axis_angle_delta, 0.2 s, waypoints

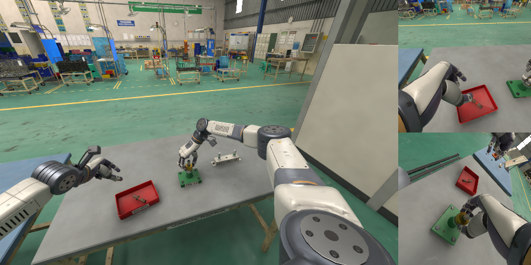R 581 -413 93, -1 -1 -100, 28 96 -1, 28, tips 14 25 124, 24 68 125, 6 68 125, -10 40 59, -21 39 54. L 656 -117 188, -9 -56 -82, -98 18 -1, 22, tips 15 -21 124, 15 -73 126, 6 -43 74, -10 -40 66, -22 -39 60. Base. Camera 117 -61 644, 63 -58 -52, -67 -74 0

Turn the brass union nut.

right position: -0.1 0.0 0.1; rotation: 0.02 -0.04 -1.00 26.5; gripper: 1.3; thumb: 0.3 2.4 -0.7; index: -0.2 -1.2 -0.4; middle: 0.0 -1.2 -0.5; ring: 0.0 0.0 -0.1; little: 0.0 0.1 -0.1
left position: 0.0 0.0 0.0; thumb: 0.0 0.0 0.0; index: 0.0 0.0 0.0; middle: 0.0 0.0 0.0; ring: 0.0 0.0 0.0; little: 0.0 0.0 0.0
base: 0.0 0.0 0.0
